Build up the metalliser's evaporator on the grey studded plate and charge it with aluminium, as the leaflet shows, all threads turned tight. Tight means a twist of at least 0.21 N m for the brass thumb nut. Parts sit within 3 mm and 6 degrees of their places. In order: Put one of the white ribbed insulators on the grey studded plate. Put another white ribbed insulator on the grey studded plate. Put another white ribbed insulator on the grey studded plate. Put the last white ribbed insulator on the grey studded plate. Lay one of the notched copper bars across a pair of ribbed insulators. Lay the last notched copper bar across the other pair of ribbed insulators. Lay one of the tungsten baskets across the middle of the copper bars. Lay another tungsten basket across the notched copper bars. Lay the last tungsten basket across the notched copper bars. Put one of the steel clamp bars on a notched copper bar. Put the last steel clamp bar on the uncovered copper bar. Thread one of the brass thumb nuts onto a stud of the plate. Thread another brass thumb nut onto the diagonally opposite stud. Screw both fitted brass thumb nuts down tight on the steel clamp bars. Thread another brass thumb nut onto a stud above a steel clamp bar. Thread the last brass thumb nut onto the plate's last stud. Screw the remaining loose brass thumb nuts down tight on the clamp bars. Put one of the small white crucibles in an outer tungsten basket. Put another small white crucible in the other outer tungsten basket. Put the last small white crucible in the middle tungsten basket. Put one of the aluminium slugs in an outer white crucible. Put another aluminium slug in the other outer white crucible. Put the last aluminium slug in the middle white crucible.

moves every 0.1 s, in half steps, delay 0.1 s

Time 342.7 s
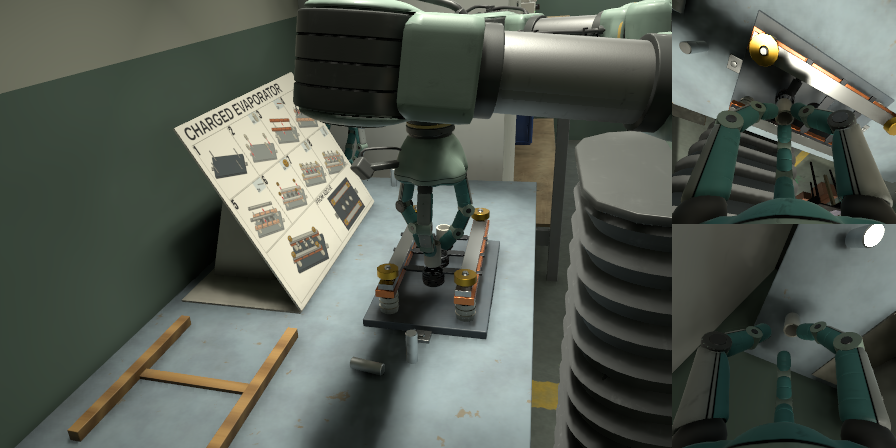C523 R498594563489599507467503406034t500475646i522512646m478512646e570532529 L527585430500600500435500576017t500517646i514492646m485492646e505514364

L503504499
L504506498
L501508498
L501508498
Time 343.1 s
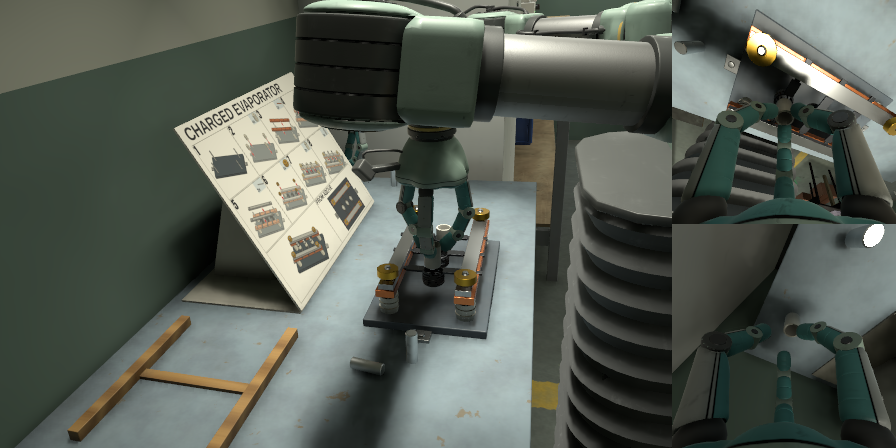C523 R498594563489599507467503406034t500475646i522512646m478512646e570532529 L527586430500600501435499576017t500517646i514492646m485492646e505515364

L501510498
L502510497
L502510497
L502510497
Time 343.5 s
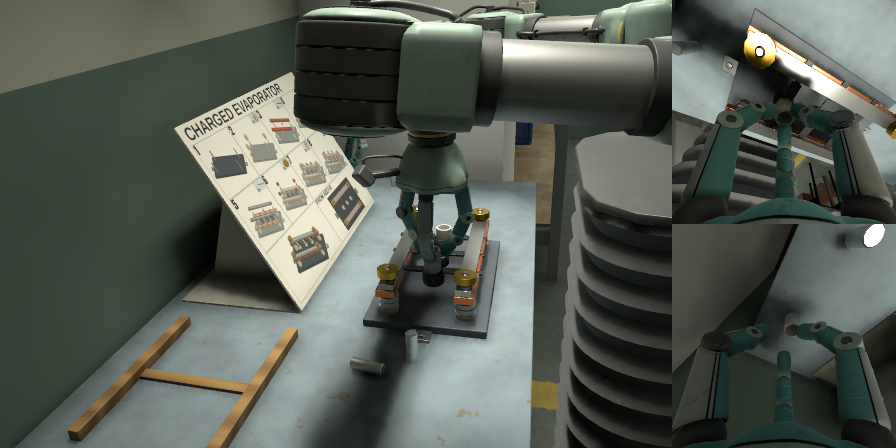C523 R498594563489599507467503406034t500475646i522512646m478512646e570532529 L527588430500600501435499576017t500517646i514492646m485492646e505517364

L501510498
L501510498
L501508498
L501506498
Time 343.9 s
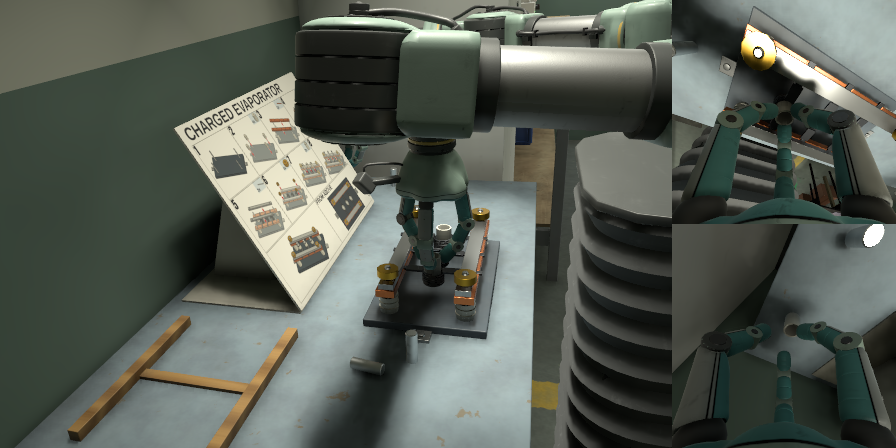C523 R498594563489599507467503406034t500475646i522512646m478512646e570532529 L527590430500600501435499576017t500517646i514492646m485492646e504519364

hold
Li489508494m514508492
hold
hold
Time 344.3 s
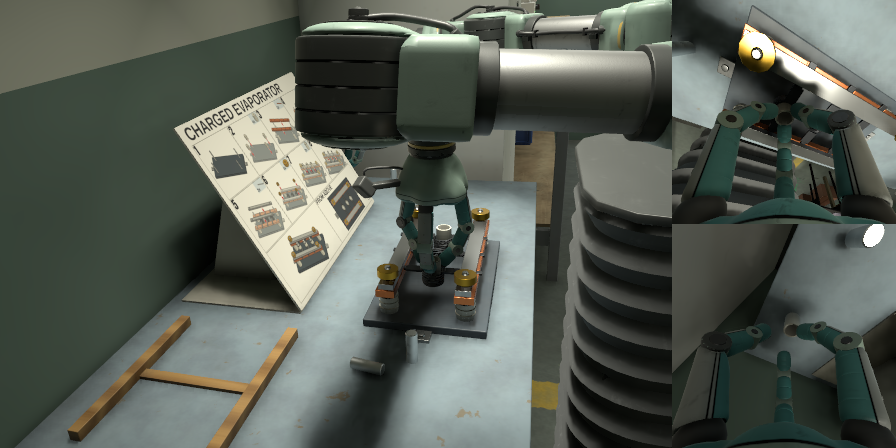C523 R498594563489599507467503406034t500475646i522512646m478512646e570532529 L527591430500600501435499576017t500517646i514492646m485492646e504519364

R505510487502502501500 Lt500494497i494504497m507505496
R507522481 L502496497t500501500i499500500m500501500
R507530481 L502494497t500502500i501499500m498500500
R504528489 L502488497t500503500i502498500m497499500
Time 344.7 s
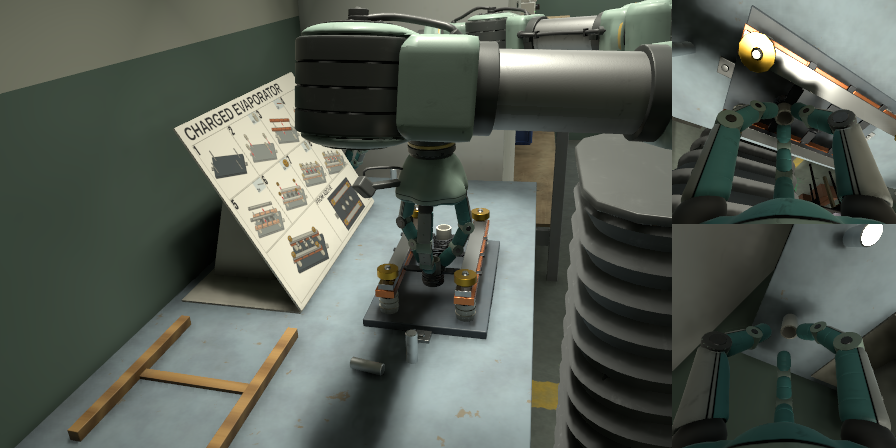C523 R499596562488599508466504406034t500475646i522512646m478512646e571533530 L527591430500600501435499576019t500518646i515492646m485491646e504519364

R503518495 L501476498t500503500i503498500m497498500
L501464498m497498500
L501456498t500502500i503498500
L502456497
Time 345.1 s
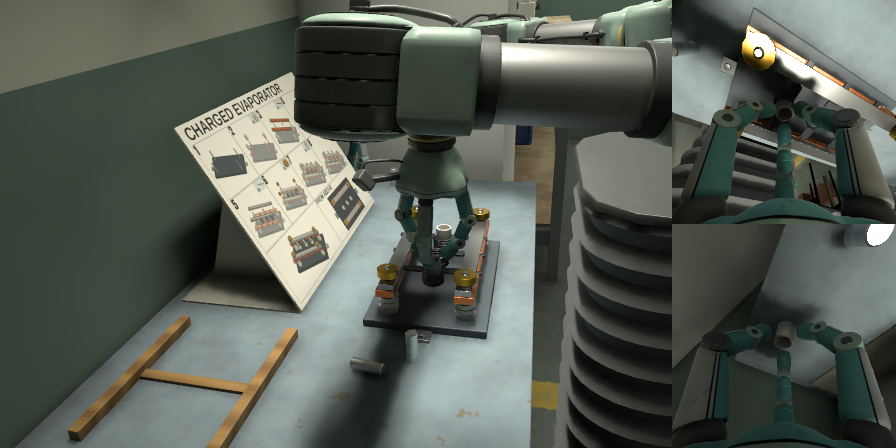C523 R499600561488599508466504406034t500475646i522512646m478512646e572536531 L526588430499600501435499576026t500522646i517490646m482490646e505517364

L502470497t500501500i502499500m499499500
L502484497
hold
R503496495
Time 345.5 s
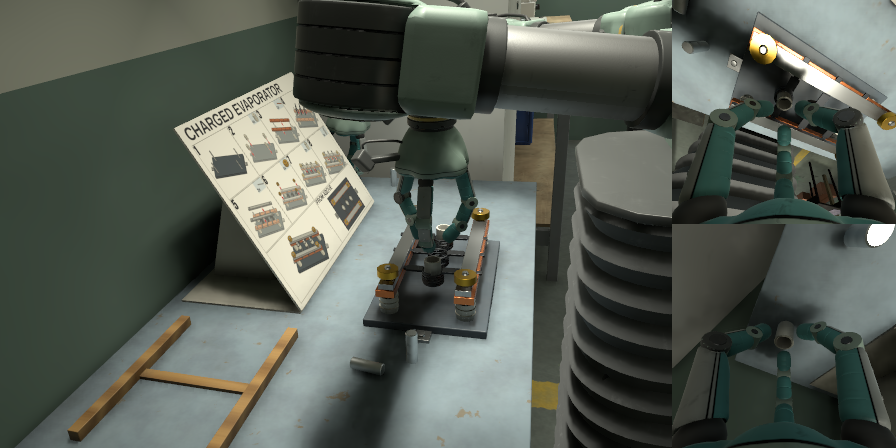C523 R499600561488599508466504406034t500475646i522512646m478512646e572536531 L527582430500600501435499576029t500523646i520489646m480489646e505513363

hold
hold
hold
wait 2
R503494495
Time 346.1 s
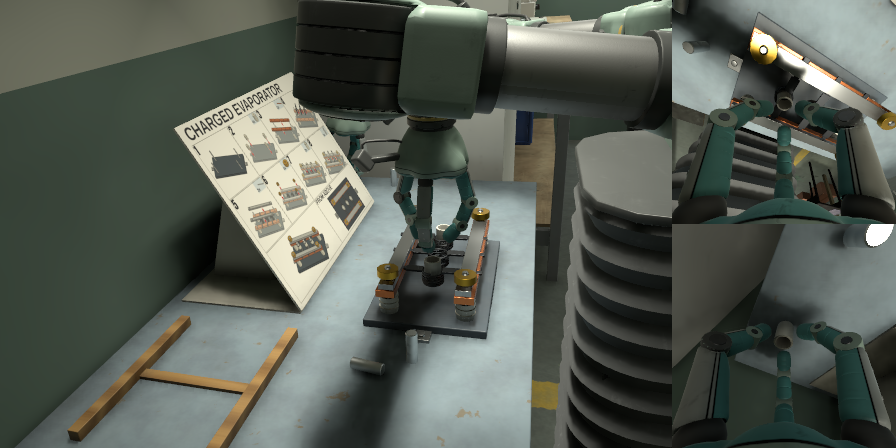C523 R499600561488599508466504406034t500475646i522512646m478512646e572536531 L527582430500600501435499576030t500523646i520489646m480489646e505513363

hold
hold
R505496496
hold
hold
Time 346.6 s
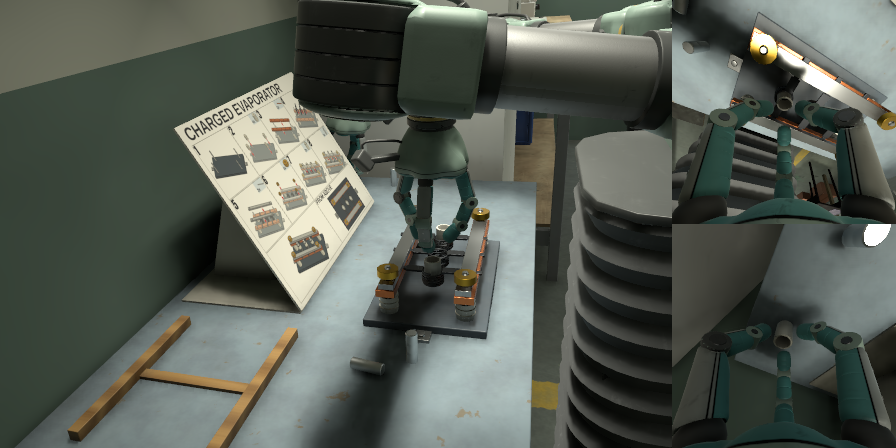C523 R499600561488599508466504406034t500475646i522512646m478512646e572536531 L527582430500600501435499576030t500523646i520489646m480489646e505513363

Rt500504500i497498500m504498500
hold
Rm504498500
Rt500504500i497498500m504498500
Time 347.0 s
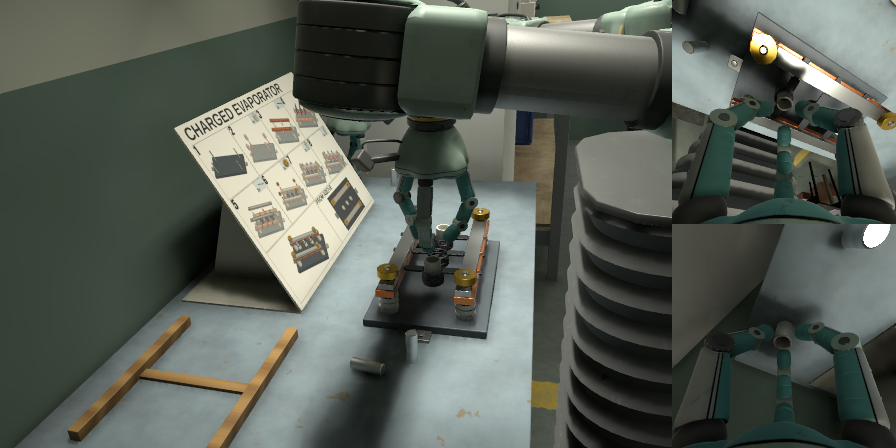C523 R499600561488599508466504406028t500478646i520511646m481511646e572536531 L527583430500600501435499576030t500523646i520489646m480489646e505513363

Ri497498500m504498500
Rt500504500i497498500m503498500
Rt500501500i499500500m500499500
Rt500504498i494497497m507496496
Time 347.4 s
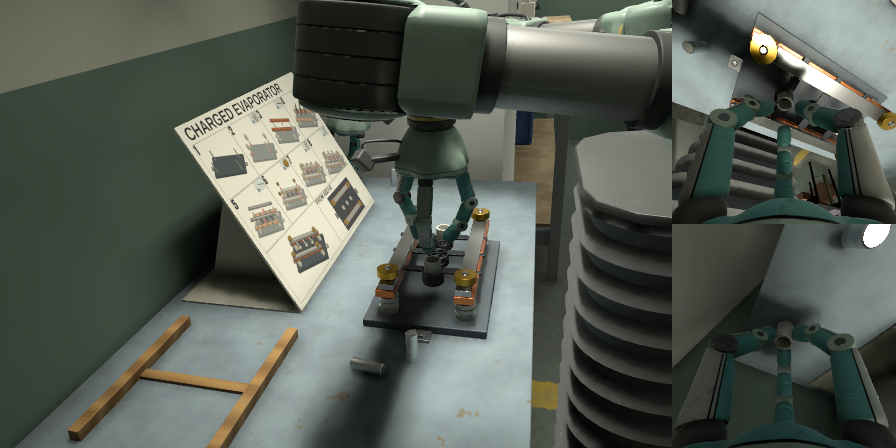C523 R499600561488599508466504406022t500481646i517509646m484509647e572536531 L527582430500600501435499576030t500523646i520489646m480489646e505513363

Rt500507496i490495495m511493494
hold
Rt500509496i490494495m512493494
Rt500510495i488493493m514492492
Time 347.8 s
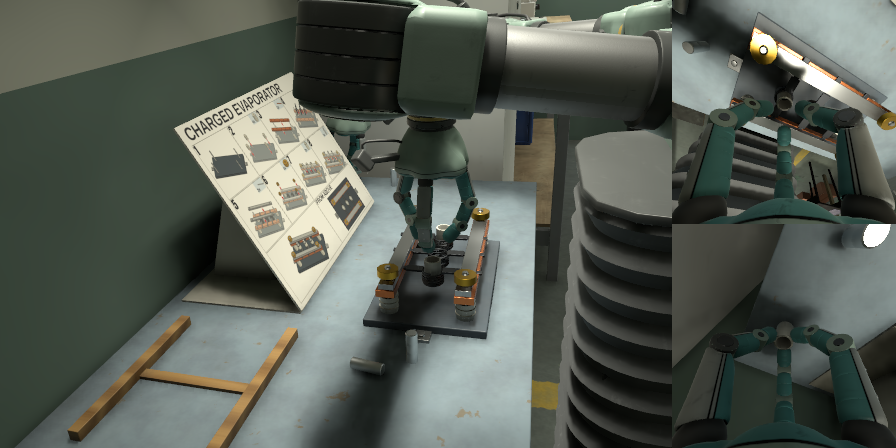C523 R499600561488599508466504406018t500482645i515508645m486509646e572536531 L527583430500600501435499576030t500523646i520489646m480489646e505513363

Rt500511495i487492493m515491492
Rm514491492
Ri487493493
hold
R503482495 L498498487500496500500t500498499i497501499m503501499
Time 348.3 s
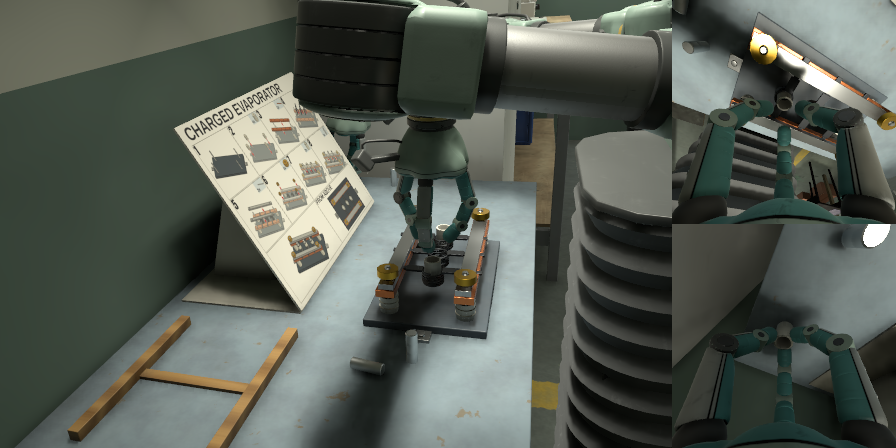C523 R499600561488599508466504406018t500483645i515508645m486509645e572536531 L527582430500600501435499576030t500523646i520489646m480489646e505513363

R503456495 L492498467500492500500t500493497i491505496m509505496
R502422497500498500500 L483498439498486499500t500497499i496502499m504502499
R503392495500496500500 L475496413498480499500t500493498i491505496m509506496
R507380483501486498500 L468496397498476499500t500503502i504498502m496498502
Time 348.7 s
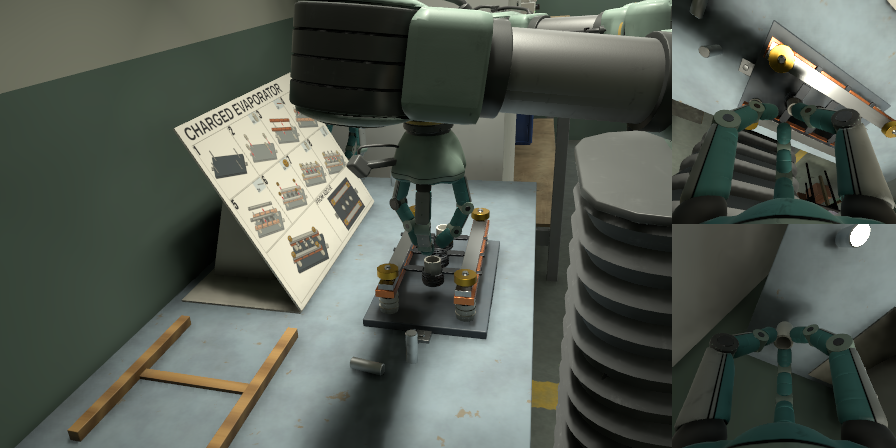C523 R499592561488599508467504406018t500483645i515508645m486509645e573532532 L524583424500600501431499572018t500519645i514492644m486492644e505513358

R516382465502474497500m513490492 L466498392500474500500t500499500i498501500m503501500
R524406440500462496500 L470504397500476500500t500504502i506497503m494496503
R537440413500458496500 L473512408498478499500i504498502
R545472392499456495500t500513494i484492491m516489490 L480522428498484499500
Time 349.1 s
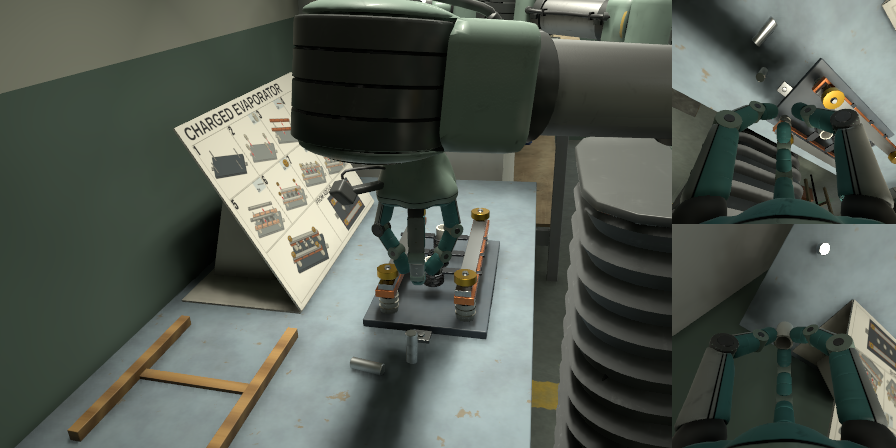C523 R501573554489599507483505402018t500482645i515508645m486508645e576521534 L518583406500600501421500561020t500519646i515491645m485491645e506514339

R550490383500456493500t500515493i482491490m518488489 L486532452
R548496382499456495500t500517492i480490488m520487487 L494536475
R548498380500456496500i481490488 L497532489
R548498380499456497500 L500522496
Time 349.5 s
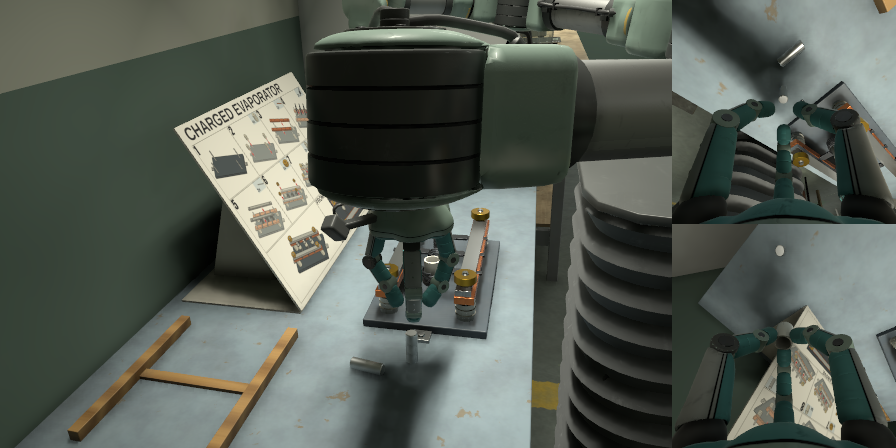C523 R510571534490599504510505401017t500483645i514508645m486508645e585519539 L516589398501600500417501556025t500521646i518490647m482489646e508517328

R548498380498454496500m520486486
R548498380498454496500
R548498380498456496500
R548498380498456496500t500514493i485491491m518488489
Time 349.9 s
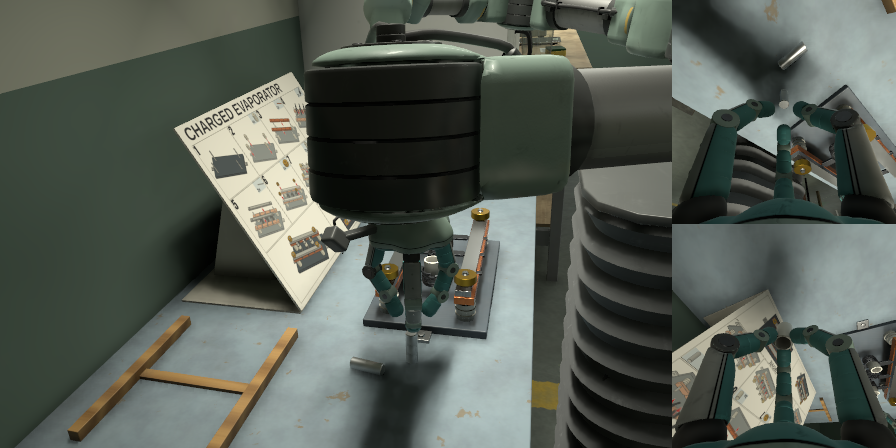C523 R518571513491600502537505407017t500483645i514508645m486508645e587519540 L516591397501600500417500556025t500521646i518490647m482489646e508519328

R548498380498456496500t500516492i483490490m519487488
R547498381499454497500t500517491i482489488m520487486
R547498381498456499500
R543498379498456499500
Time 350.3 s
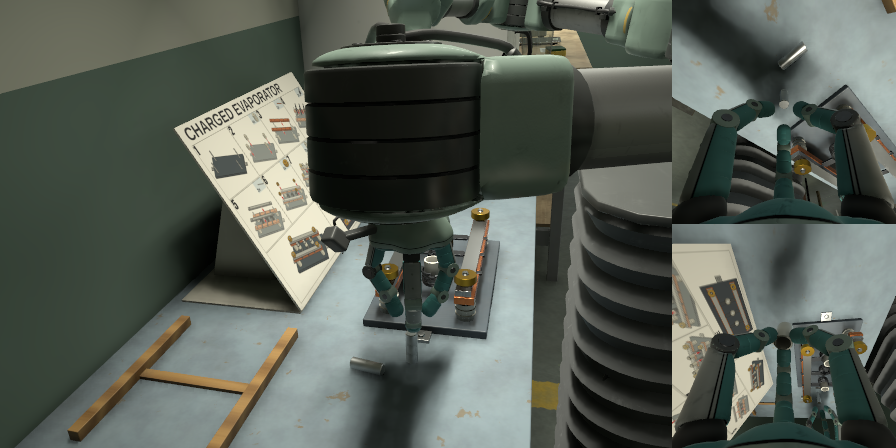C523 R526571492492600499561504421017t500483645i514508645m486508645e584519539 L516591397501600500417500556025t500521646i518490647m482489646e508519328

R537498378497456498500t500515492i484491490m518488488
R525498375498456499500t500511494i488493494m513490492
R513496375498456499500
R504498375498456499500
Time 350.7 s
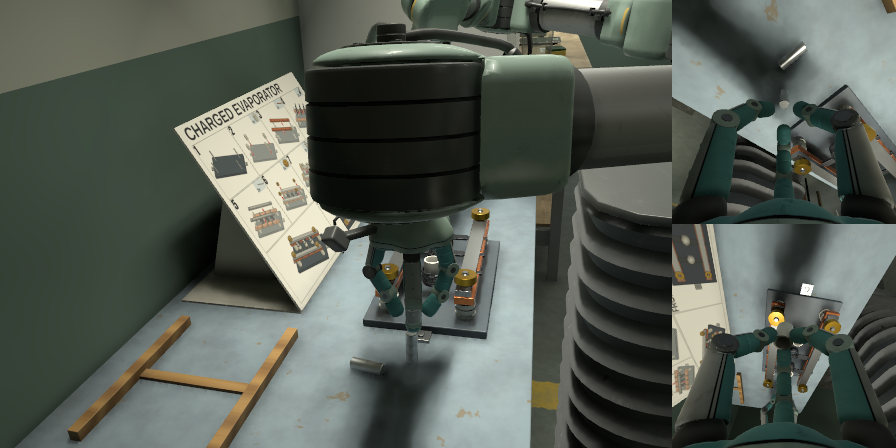C523 R532571467494600496582503443017t500482645i514508645m486508645e571518530 L516591397500600500417500557025t500521646i518490647m482489646e508519328

R499502376497456498500
R497518387496460500500
R498538408497472501500
R501554440499484502500
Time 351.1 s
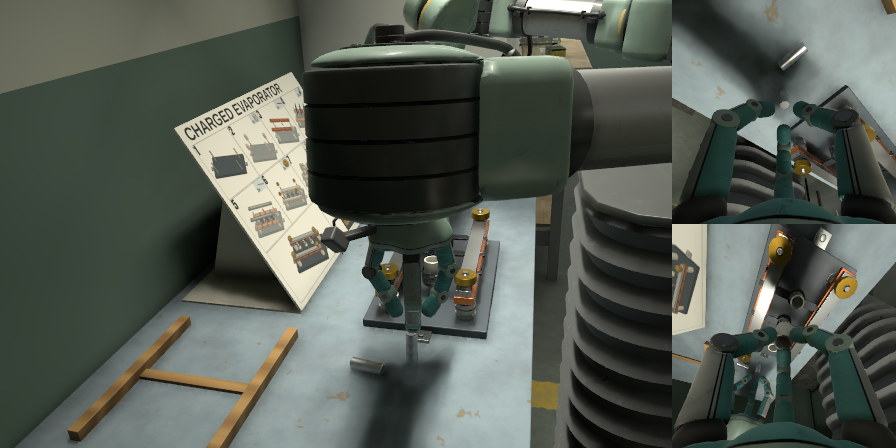C523 R531573449496600494593502463017t500482645i514508645m486508645e560519519 L516591397501600500417500556025t500521646i518490647m482489646e508519328

R502558469
R502550489
R503536499
R502520501
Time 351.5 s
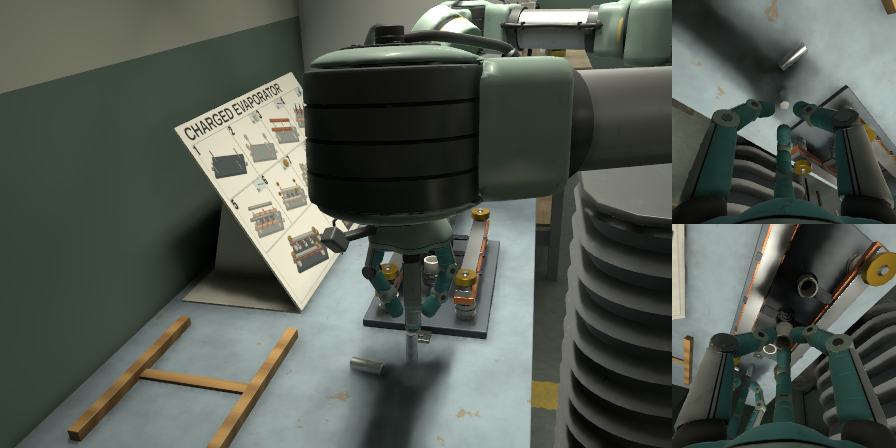C523 R531583443496600494594502467017t500482645i514508645m486508645e555525513 L516591397501600500417500557025t500521646i518490647m482489646e508519328

hold
hold
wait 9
R502500504 L502498504
hold
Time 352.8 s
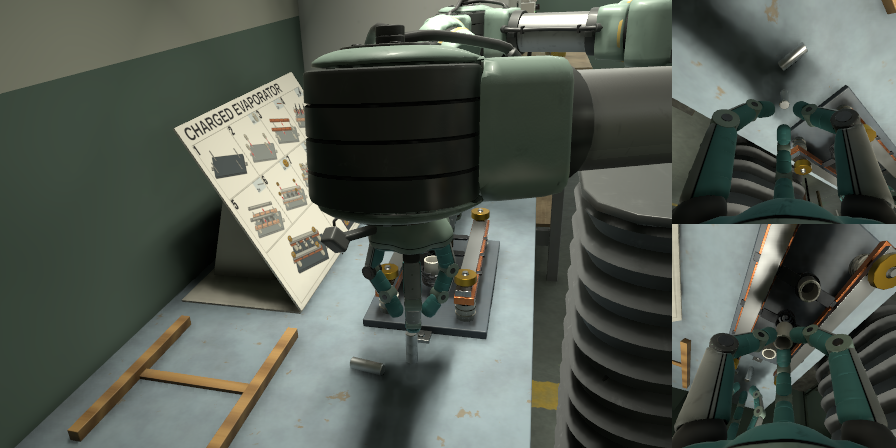C523 R531585443495600493594502467017t500482645i514508645m486508645e555527514 L516591397501600500417500556025t500521646i518490647m482489646e508519328

hold
R502498501
hold
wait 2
R503498499504498505500
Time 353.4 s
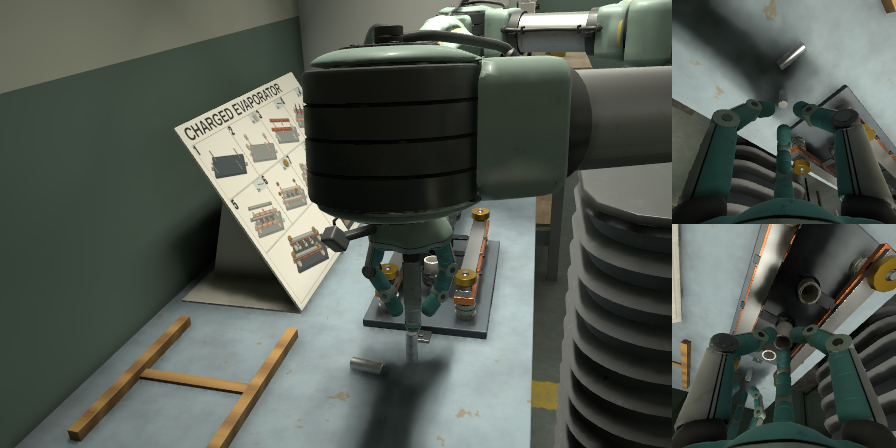C523 R531585443495600493594502467017t500482645i514508645m486508645e555528514 L516591398501600500417500557025t500521646i518490647m482489646e508519329

R504500500505498508500
R505504499
R504506500
R503508499
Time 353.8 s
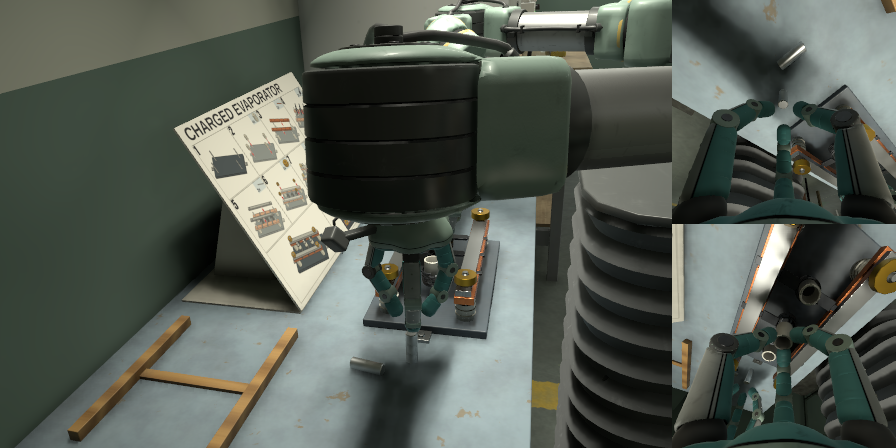C523 R531586443492600496594506467017t500482645i514508645m486508645e555527513 L516591398501600500417500557025t500521646i518490647m482489646e508519329

R503508499
R503510499
R503510499
R503510499
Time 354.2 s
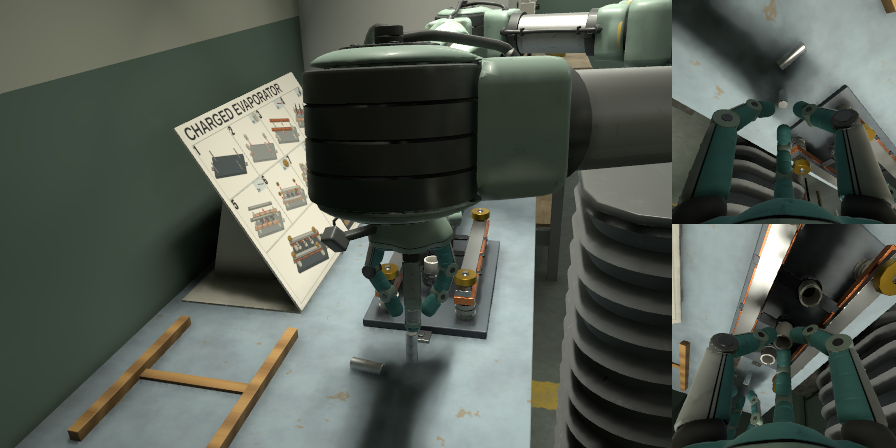C523 R531588443492600496594506468017t500482645i514508645m486508645e554529513 L516591398501600500417500556025t500521646i518490647m482489646e508519329

R502510501
R502510501
R502510501t500512494i488492493m513491493
R503510499
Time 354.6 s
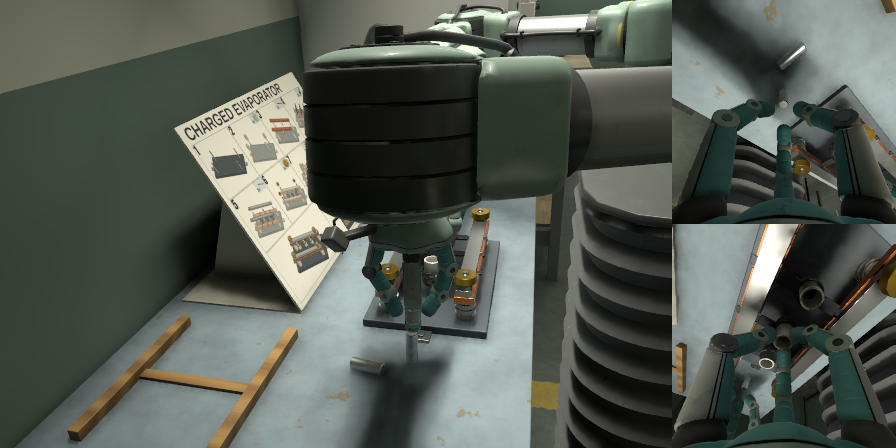C523 R531590443492600496594506468017t500482645i514508645m486508645e554530513 L516591398501600500417500556025t500521646i518490647m482489646e508519329

R503508499
hold
hold
Rt500510496i491494495m510492494 L501514498
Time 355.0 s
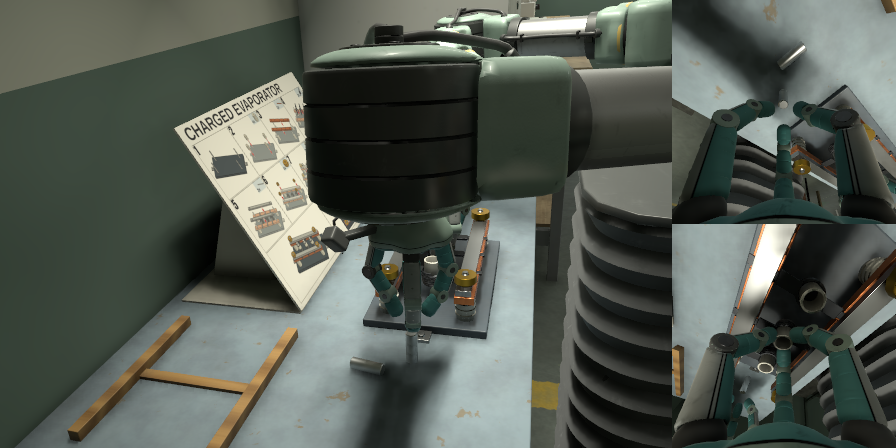C523 R531592443492600495594506468018t500482645i514507645m486508646e554531513 L516591398501600500417500556025t500521646i518490647m482489646e508519329

R502496501t500504498i496498498m504497498 L498528496499498502500
R502494501t500499500i501500500m499500500 L499536495
R502490501t500498500i502501500m498501500 L499528497
R503482499t500498500i502501500m498501500 L503516499
